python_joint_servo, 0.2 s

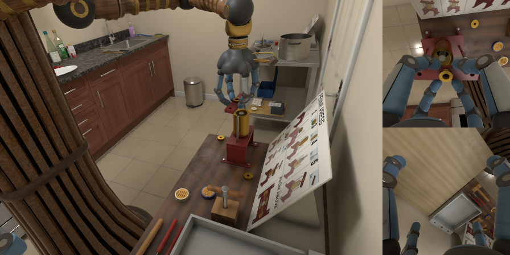R joints -34 100 85 119 79 90 5, 550 -435 368, 0 0 -100, 0 100 0, 195, tips 0 -110 179, 109 0 179, 0 109 179, -109 0 179. L joints 64 90 -96 113 -92 85 -1, 619 344 240, -1 0 -100, 64 -77 0, 41, tips 0 31 178, 30 1 178, -3 -30 178, -32 -2 178. Torso joints 431. Camera 809 -354 590, -41 74 -53, 90 43 -10
right.servo_j([-0.594, 1.738, 1.482, 2.073, 1.385, 1.567, 0.084])
right.gripper.move(0.195)
right.move_thumb(0.000, -0.110, 0.179)
right.move_index(0.109, 0.000, 0.179)
right.move_middle(0.000, 0.109, 0.179)
right.move_ring(-0.109, 0.000, 0.179)
left.servo_j([1.117, 1.571, -1.668, 1.970, -1.608, 1.482, -0.025])
left.gripper.move(0.041)
left.move_thumb(0.000, 0.031, 0.178)
left.move_index(0.030, 0.001, 0.178)
left.move_middle(-0.003, -0.030, 0.178)
left.move_ring(-0.032, -0.002, 0.178)
torso.move(0.431)

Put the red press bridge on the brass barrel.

right.servo_j([-0.594, 1.738, 1.482, 2.074, 1.385, 1.567, 0.083])
left.servo_j([1.111, 1.567, -1.673, 1.938, -1.621, 1.474, 0.056])
left.gripper.move(0.026)
left.move_thumb(-0.001, 0.019, 0.173)
left.move_index(0.016, -0.010, 0.171)
left.move_middle(0.009, -0.014, 0.170)
left.move_ring(-0.015, 0.010, 0.170)
